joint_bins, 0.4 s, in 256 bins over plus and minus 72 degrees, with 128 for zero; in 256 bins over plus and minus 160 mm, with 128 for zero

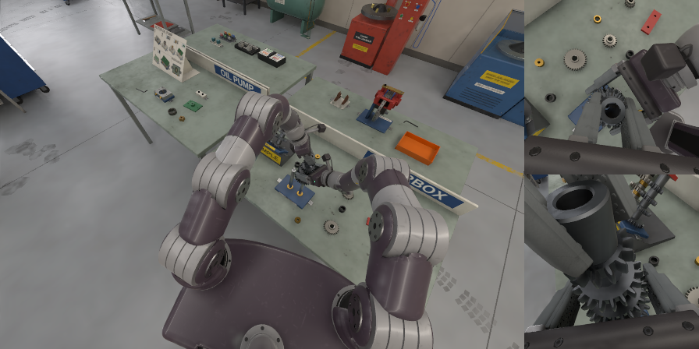R joints -5 56 40 64 115 44 23, 579 -1 1054, 47 68 -57, 82 -57 -1, 81. L joints -10 55 7 76 47 39 78, 577 -5 1149, 11 -48 -87, -97 -24 1, 29. Torso joints 965. Base. Camera 15 22 1828, 52 17 -84, 31 -95 0

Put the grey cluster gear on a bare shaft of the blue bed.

128 131 128 126 128 128 127 191 128 130 129 127 129 127 127 51 128 128 128 128
